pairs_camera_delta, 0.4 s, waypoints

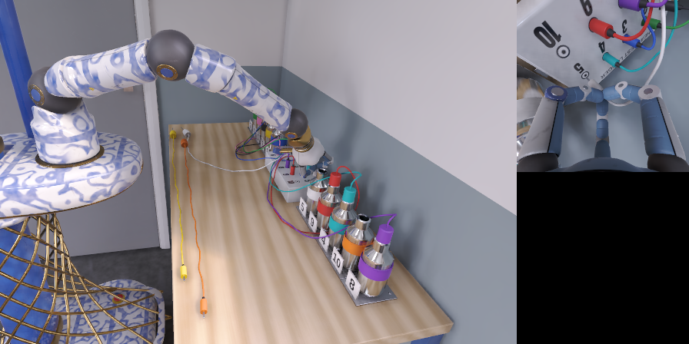R 181 -17 1023, 38 41 83, 58 -80 14, 1, tips 0 -7 130, 9 3 132, -9 4 132. Base. Camera 559, 6 -88 -47

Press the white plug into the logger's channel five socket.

position x=-1 y=+8 z=+4 rotation rx=+1.4 ry=-0.1 rz=+0.3 grip=-1 thumb thumb_x=+0 thumb_y=+1 thumb_z=-1 index index_x=-7 index_y=-2 index_z=-5 middle middle_x=+7 middle_y=-3 middle_z=-5 | base forward=+0 left=+0 turn_left=+0.0
